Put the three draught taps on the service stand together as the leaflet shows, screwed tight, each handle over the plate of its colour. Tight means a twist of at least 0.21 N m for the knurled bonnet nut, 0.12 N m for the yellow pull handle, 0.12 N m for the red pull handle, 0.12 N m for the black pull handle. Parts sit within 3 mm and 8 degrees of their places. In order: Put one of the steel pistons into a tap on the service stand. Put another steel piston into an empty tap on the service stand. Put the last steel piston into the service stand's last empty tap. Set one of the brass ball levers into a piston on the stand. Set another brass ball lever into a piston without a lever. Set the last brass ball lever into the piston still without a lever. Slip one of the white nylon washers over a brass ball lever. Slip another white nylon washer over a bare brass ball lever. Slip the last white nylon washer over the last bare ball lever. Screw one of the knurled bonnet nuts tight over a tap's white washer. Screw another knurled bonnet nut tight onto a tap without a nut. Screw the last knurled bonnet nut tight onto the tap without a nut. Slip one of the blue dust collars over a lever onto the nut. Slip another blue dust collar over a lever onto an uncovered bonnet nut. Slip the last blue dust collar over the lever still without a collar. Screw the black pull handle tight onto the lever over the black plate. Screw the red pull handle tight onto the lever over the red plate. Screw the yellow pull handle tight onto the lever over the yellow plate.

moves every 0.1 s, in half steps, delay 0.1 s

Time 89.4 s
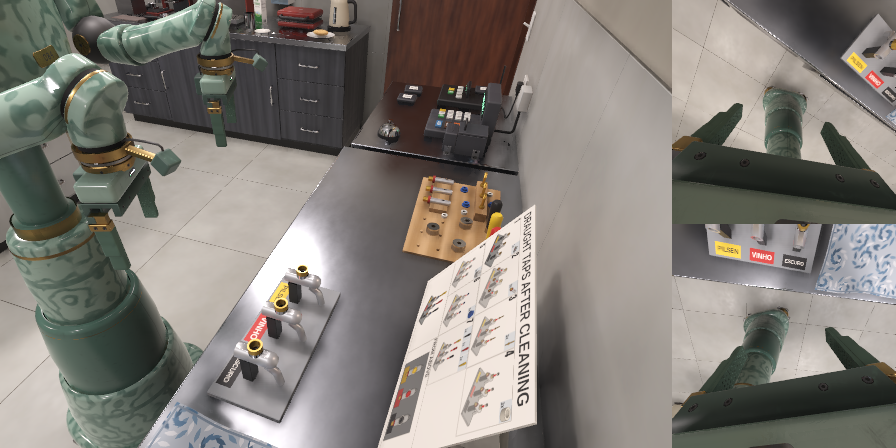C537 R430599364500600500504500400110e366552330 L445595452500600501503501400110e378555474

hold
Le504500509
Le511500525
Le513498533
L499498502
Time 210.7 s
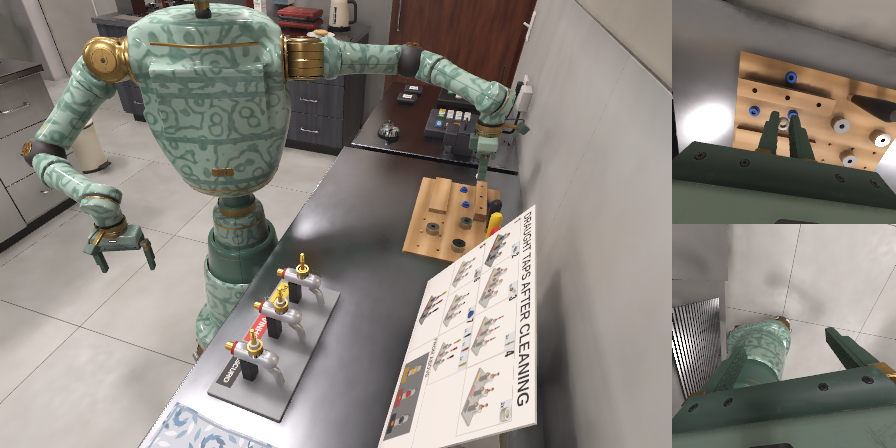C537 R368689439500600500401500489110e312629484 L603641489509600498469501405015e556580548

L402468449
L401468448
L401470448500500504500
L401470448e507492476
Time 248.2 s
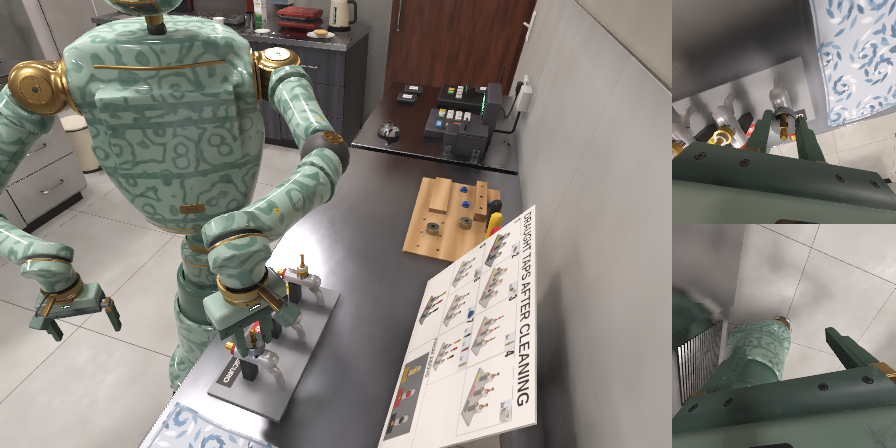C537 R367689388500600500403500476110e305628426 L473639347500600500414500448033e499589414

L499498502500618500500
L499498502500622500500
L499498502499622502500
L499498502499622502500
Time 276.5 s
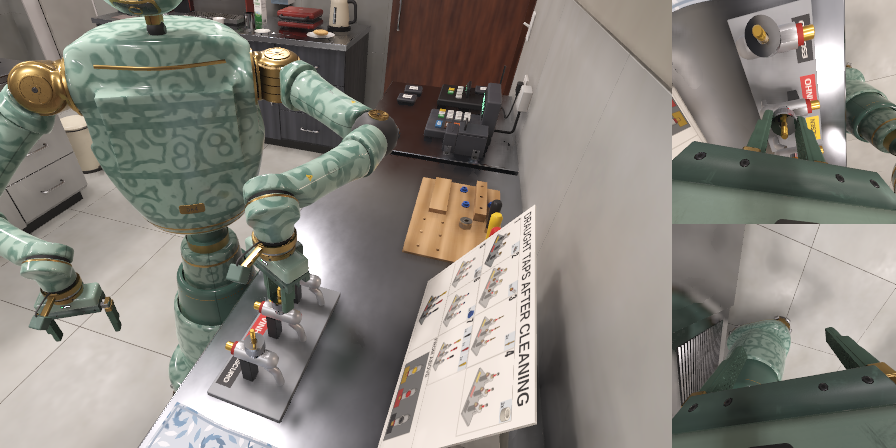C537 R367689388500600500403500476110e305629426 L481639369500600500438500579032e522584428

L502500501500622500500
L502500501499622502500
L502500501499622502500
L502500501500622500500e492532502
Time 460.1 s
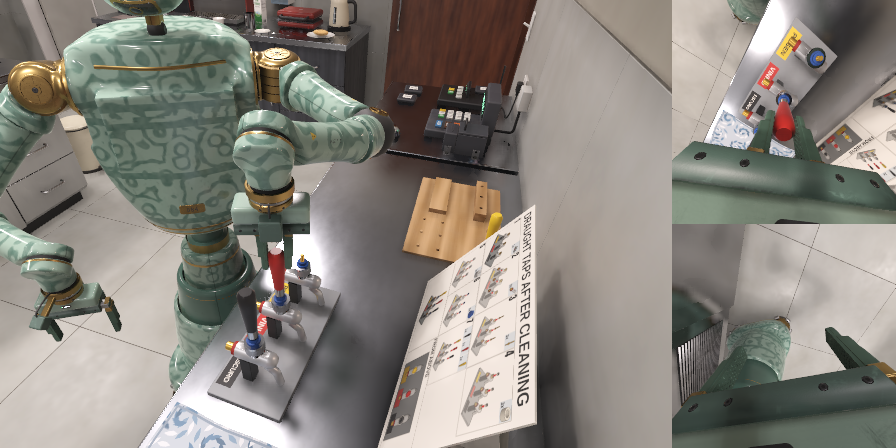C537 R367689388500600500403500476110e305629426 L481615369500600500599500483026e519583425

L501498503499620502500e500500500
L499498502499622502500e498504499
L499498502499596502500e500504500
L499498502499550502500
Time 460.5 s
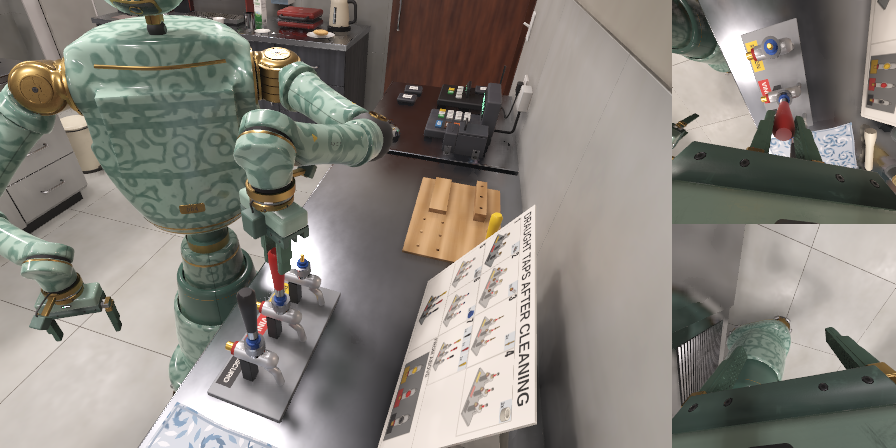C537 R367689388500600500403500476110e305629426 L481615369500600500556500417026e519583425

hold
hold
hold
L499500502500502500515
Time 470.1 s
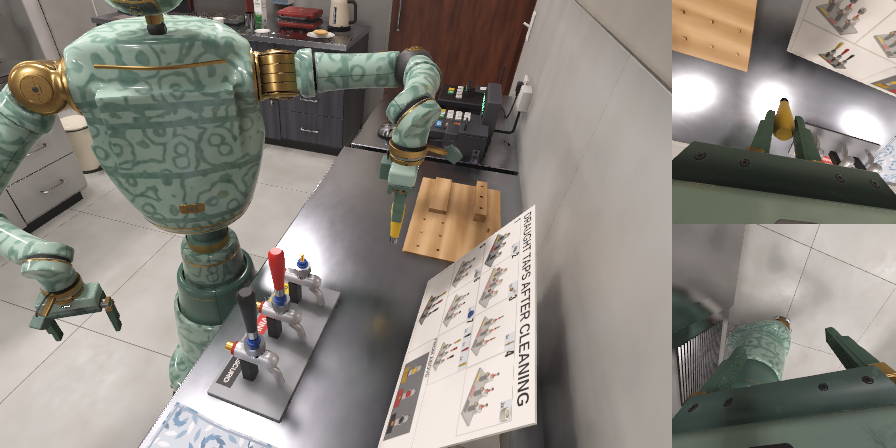C537 R367689388500600500403500476110e305629426 L531619410500600501474501403026e548566480

L403468459499498502500
L405468460499498502500
L403468459
L403470459500498500500
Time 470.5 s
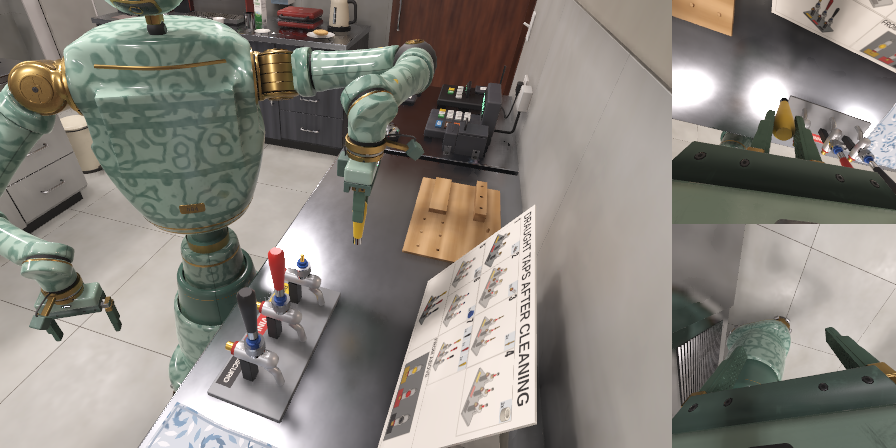C537 R367689388500600500403500476110e305629426 L514613402500600501475500403026e545561469

L405470460
L412474464499498502500
L423482468
L448498478
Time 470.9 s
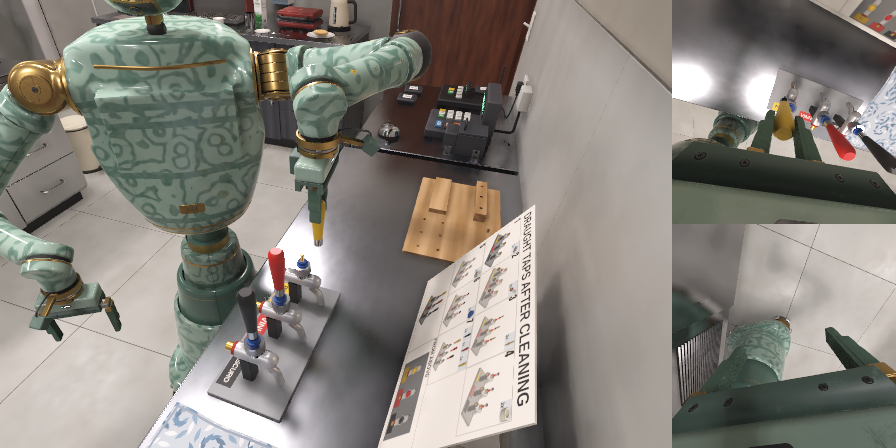C537 R367689388500600500403500476110e305629426 L493608393500600501477501403026e536552450

L472512488
L490512497
hold
hold
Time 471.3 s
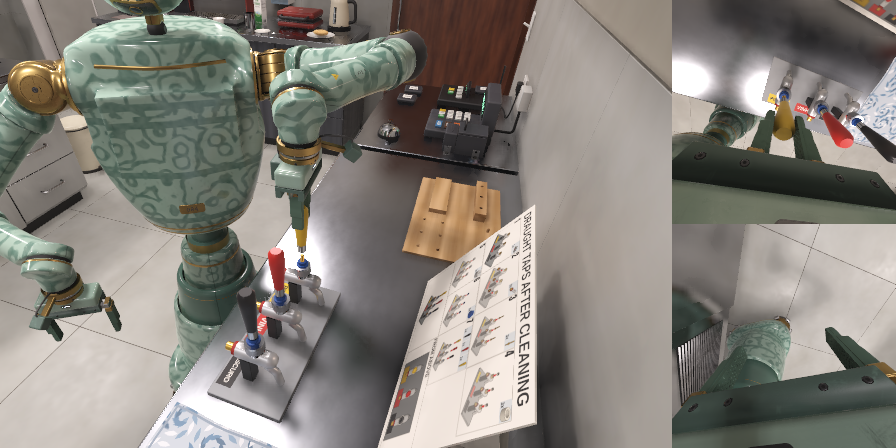C537 R367689388500600500403500476110e305629426 L489609391499600500477500403026e535552447

hold
L500508500
L500516500502498501500
L499518502
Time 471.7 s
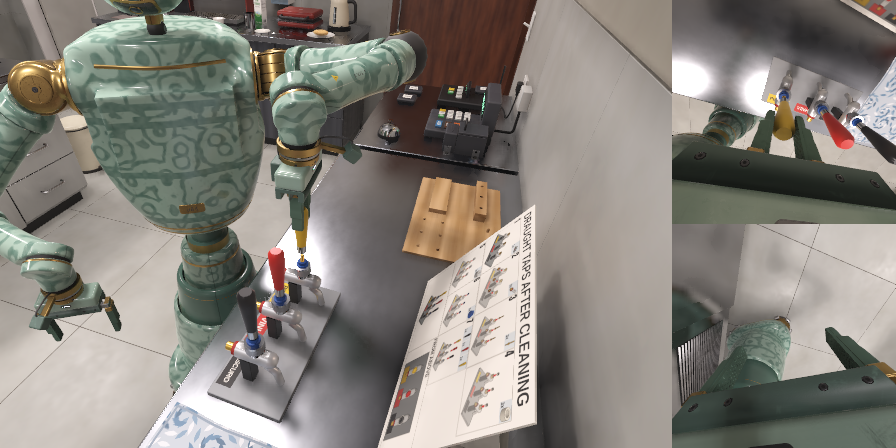C537 R367689388500600500403500476110e305629426 L489611391499600500477500403026e535552447

L499514502
L500512500
L499510502
L499506502
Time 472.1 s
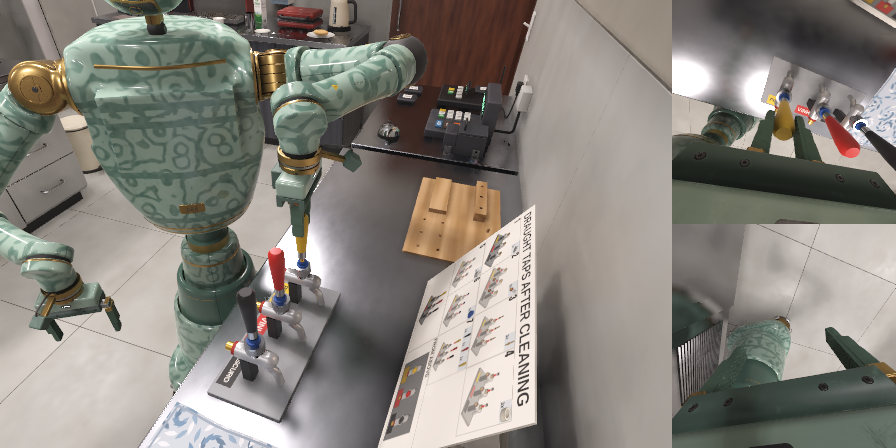C537 R367689388500600500403500476110e305629426 L489614391499600501477501403026e535554446

hold
hold
L500502500500550500500
L500502500500598500500
L500502500500618500500
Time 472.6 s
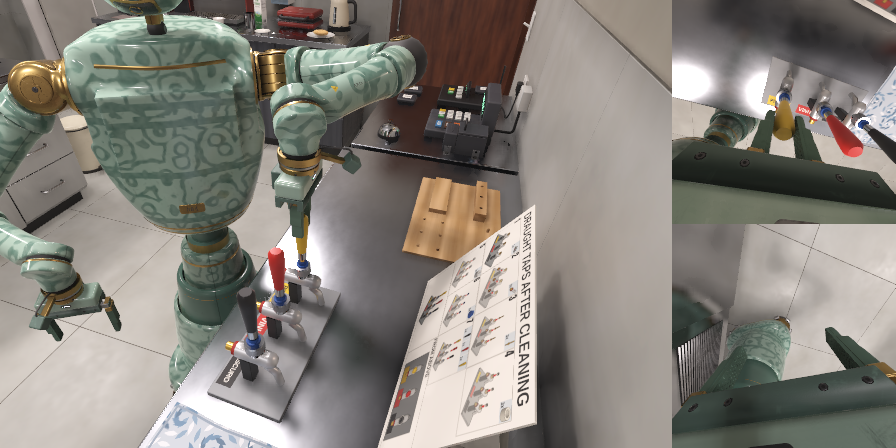C537 R367689388500600500403500476110e305629426 L489614391499600501455501411026e535557446

L500502500499622502500
L500502500499622502500
L497502501499620502500
L497502501499622502500
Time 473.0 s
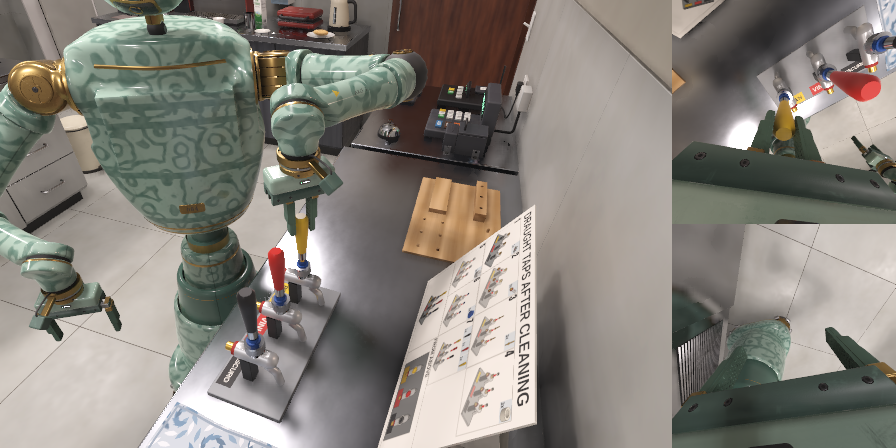C537 R367689388500600500403500476110e305629426 L489614391500600501403501477026e536562445

L497502501499622502500
L497502501499622502500
L497502501501622503500
L499502502501622503500
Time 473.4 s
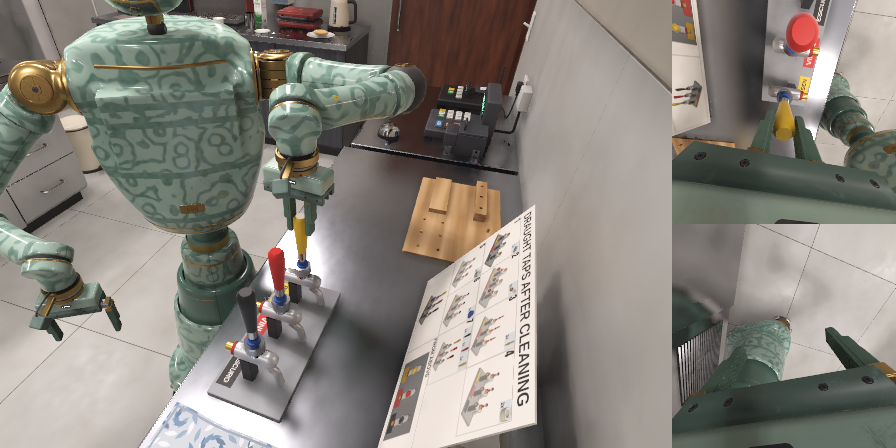C537 R367689388500600500403500476110e305629426 L489614391501600501415501552026e536567444

L499502502499620502500
L497502501499620502500
L497502501502622501500e495540492
L499502502499622502500
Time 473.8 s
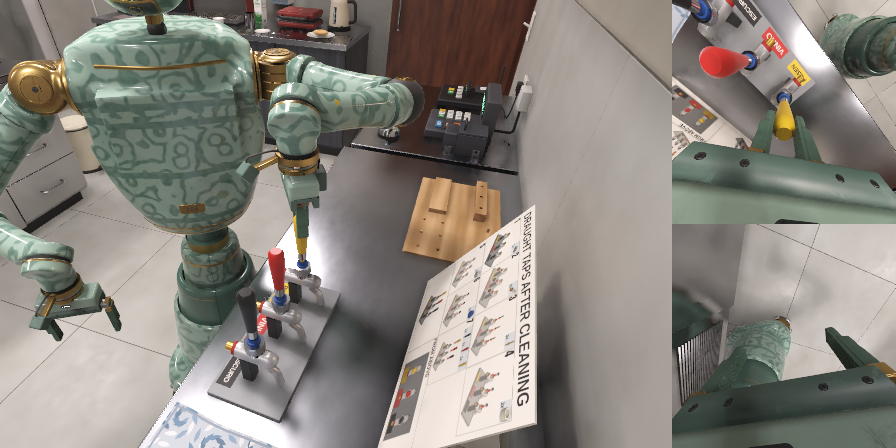C537 R367689388500600500403500476110e305629426 L489614391501600500486501599026e536573443

L499502502499622502500
L499502502499622502500
L499502502499622502500e497524498
L499502502499620502500e501512503
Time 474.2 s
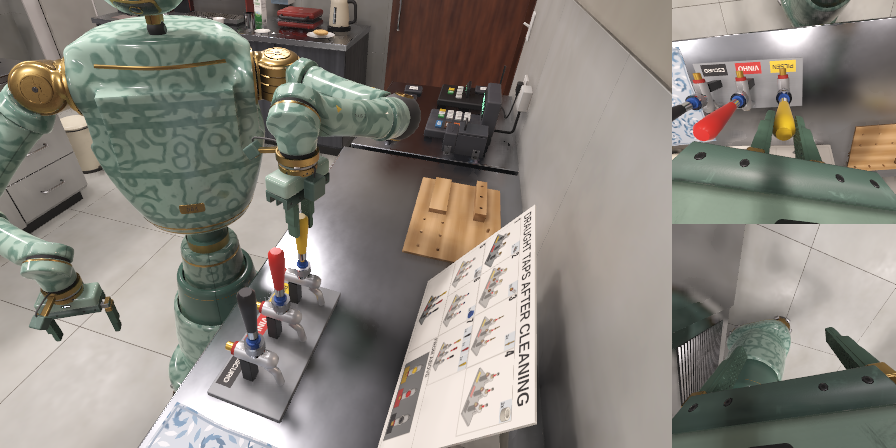C537 R367689388500600500403500476110e305629426 L489614391501600500568500573026e535581442

L497502501499622502500e501504503
L499500502499622502500e501502503
L499500502501620503500e500502500
L499500502501620503500e500504500
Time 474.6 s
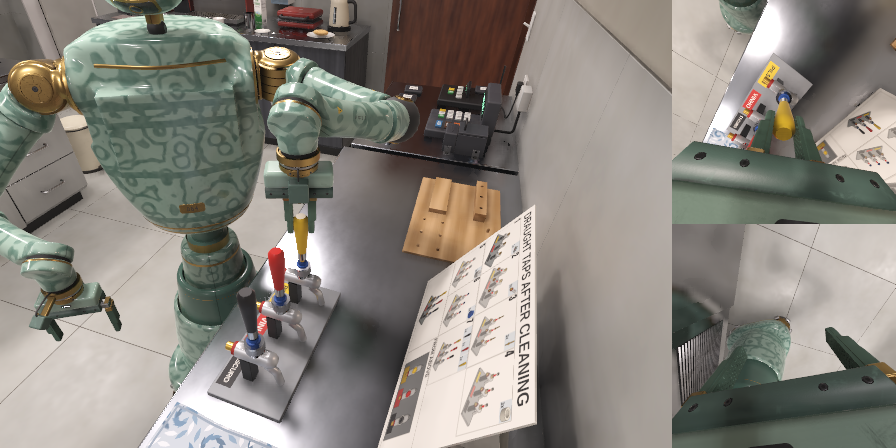C537 R367689388500600500403500476110e305629426 L489614391500600499599500483026e535582442

L499500502500622504500e502504504
L499500502500622504500
L499500502501612503500
L499500502501570503500
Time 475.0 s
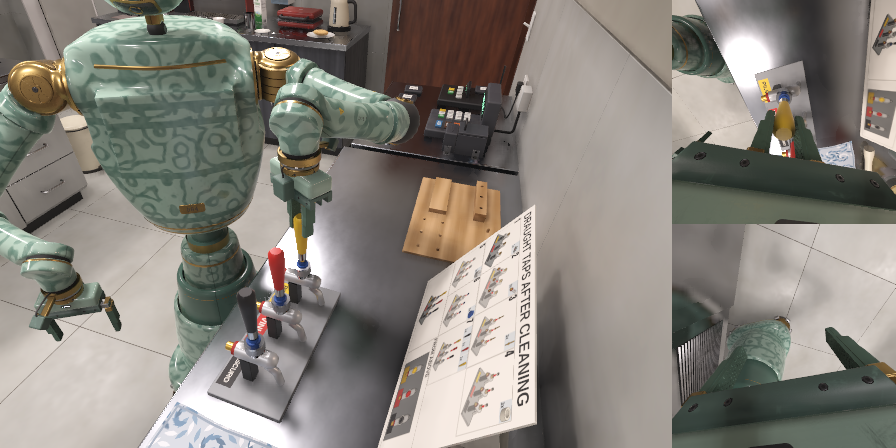C537 R367689388500600500403500476110e305629426 L489614391499600499558500418026e535583442

L499500502502526501500
L499500502502504501500
hold
L499500502502500501515
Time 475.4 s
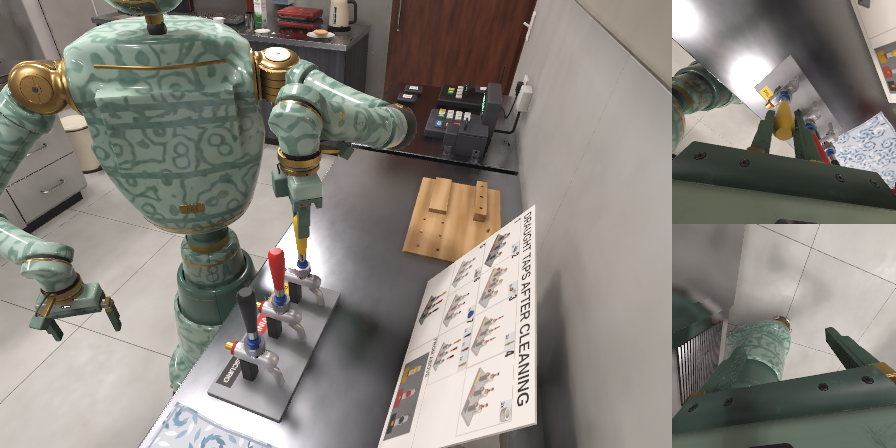C537 R367689388500600500403500476110e305629426 L489614391499600500530500405026e534585442

L499500502502500501512
hold
L500500500
L500500500500492500514
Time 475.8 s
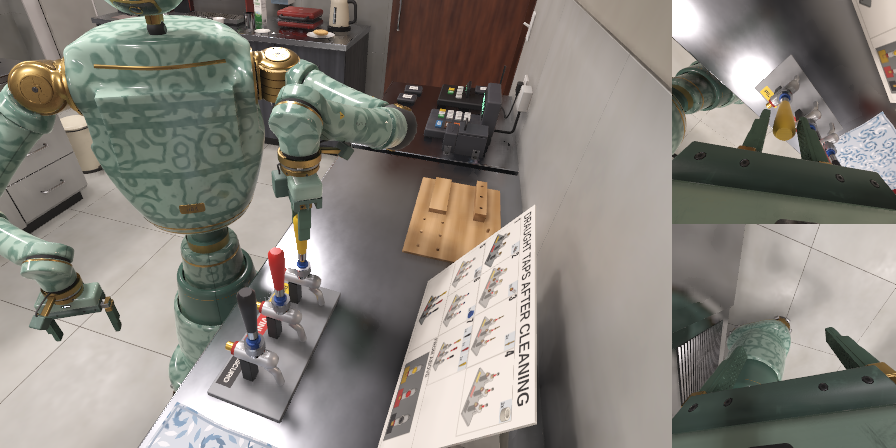C537 R367689388500600500403500476110e305629426 L489614391499600501530501405038e534585442

L500500500501450498500
L499498502500404496500
L499498502499382497500
L500498500500380500500
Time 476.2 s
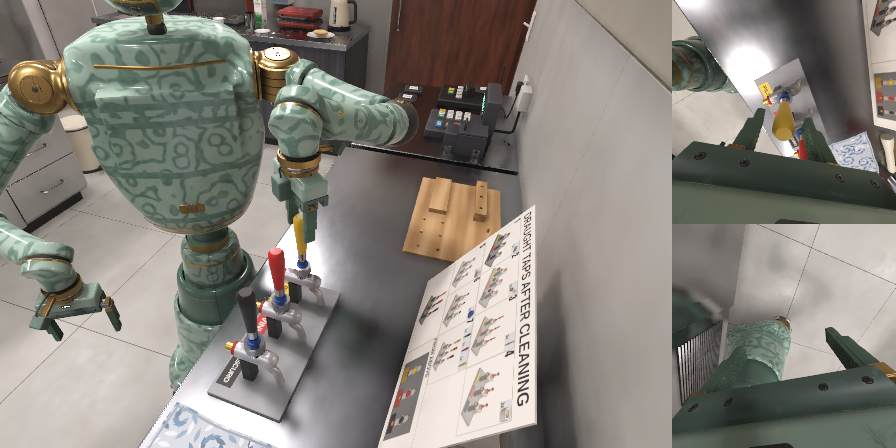C537 R367689388500600500403500476110e305629426 L489615391500600500570500428052e535580442

L500498500500378500500
L500498500501378498500
L499500502501378498500
L500500500500378500500
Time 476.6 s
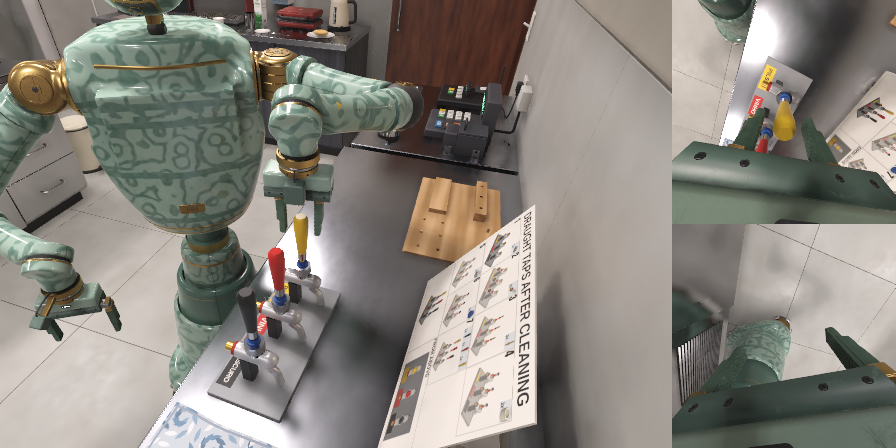C537 R367689388500600500403500476110e305629426 L489615391500600501600500510052e536572444

L502498501500378500500
L502498501500380500500
L500498500500380500500
L499498502501378498500
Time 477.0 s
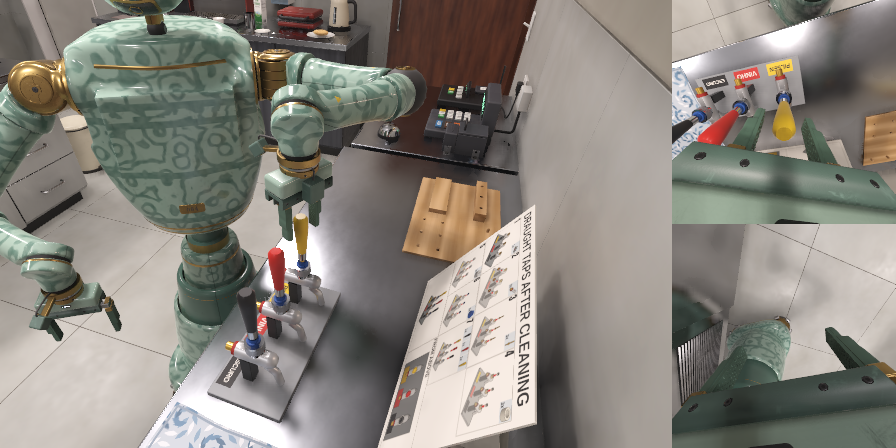C537 R367689388500600500403500476110e305629426 L489615391500600500555500584052e536565445

L499498502501378498500
L500500500500378500500
L500500500500378500500
L500498500500378500500
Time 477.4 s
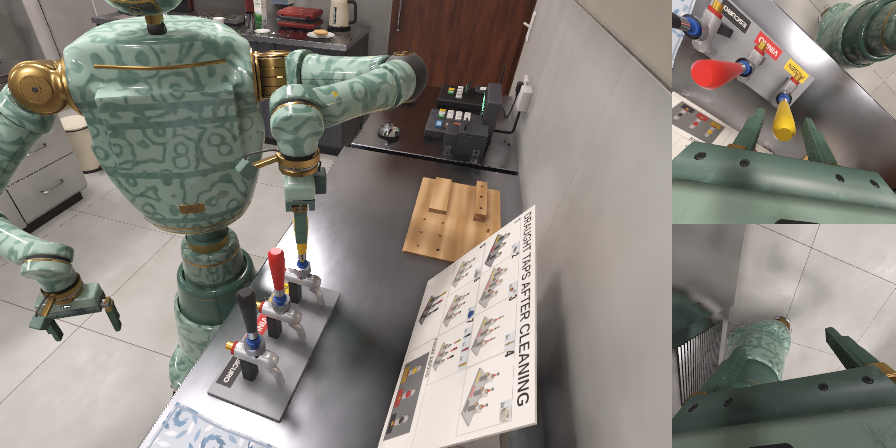C537 R367689388500600500403500476110e305629426 L489615391500600500468500595052e536559446

L499498502500380500500
L499498502500380500500
L502498501502378501500
L502498501502378501500
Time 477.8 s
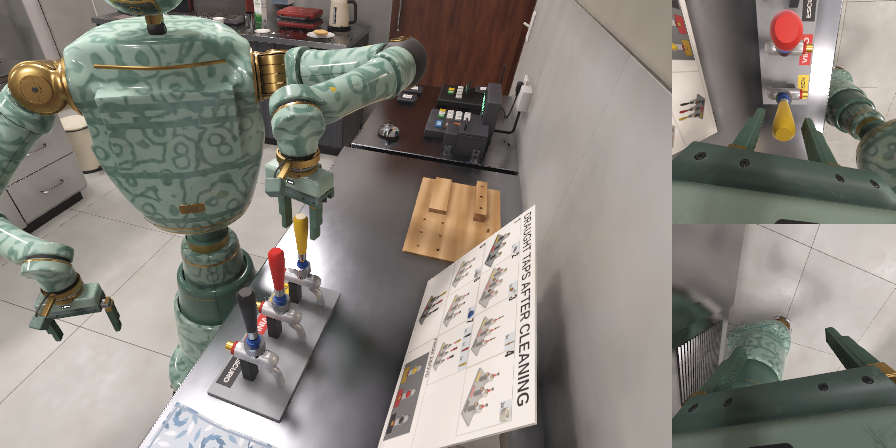C537 R367689388500600500403500476110e305629426 L489615391500600500406500534052e534552447

L500500500501378498500
L499500502501388498467
L499498502500428500500
hold
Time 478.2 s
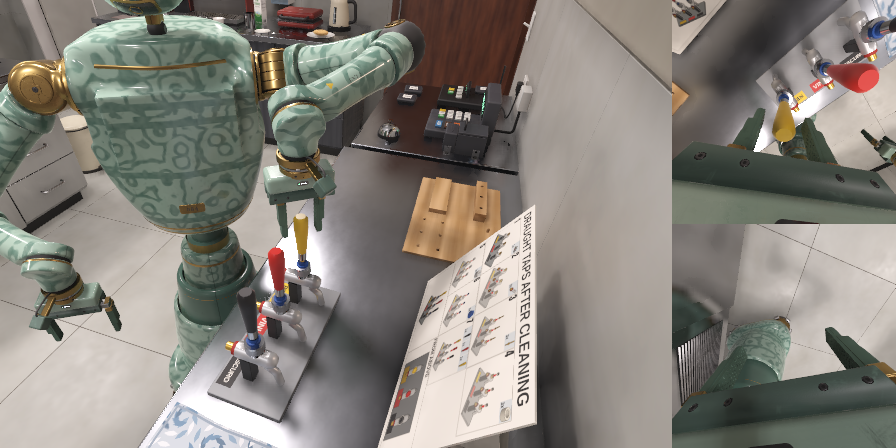C537 R367689388500600500403500476110e305629426 L489615391500600501408500460051e533547447

hold
L500500500500508500500
L500500500500550500492
L500500500500596500500
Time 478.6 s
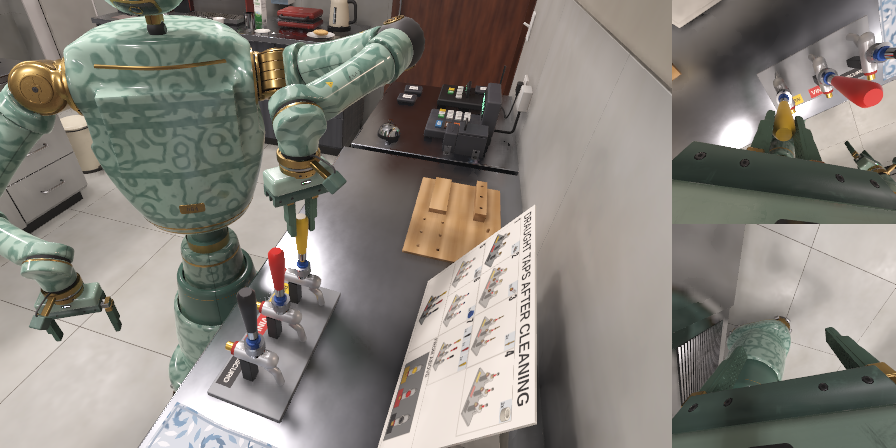C537 R367689388500600500403500476110e305629426 L489615391500600500413500451026e532547447

L500500500500618500500
L500500500499622502500
L500500500499622502500
L500500500499622502500
